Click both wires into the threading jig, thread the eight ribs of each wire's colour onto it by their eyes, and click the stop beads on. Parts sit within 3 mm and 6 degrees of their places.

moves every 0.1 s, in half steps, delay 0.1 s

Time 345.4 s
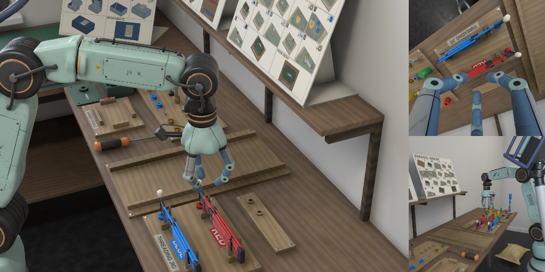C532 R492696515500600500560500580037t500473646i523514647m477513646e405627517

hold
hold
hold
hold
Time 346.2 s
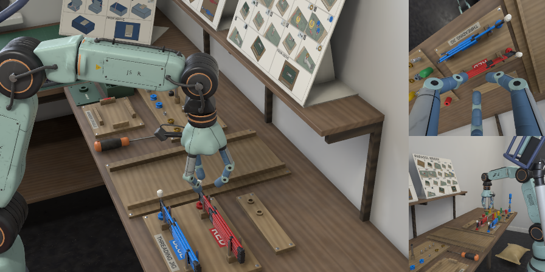C532 R492696515500600500560500580037t500473646i523514647m477513646e405627517

hold
hold
hold
hold
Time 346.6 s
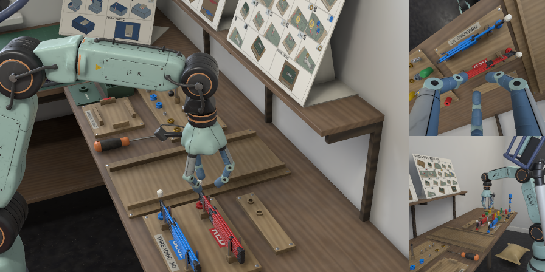C532 R492696515500600500560500580037t500473646i523514647m477513646e405627517

done
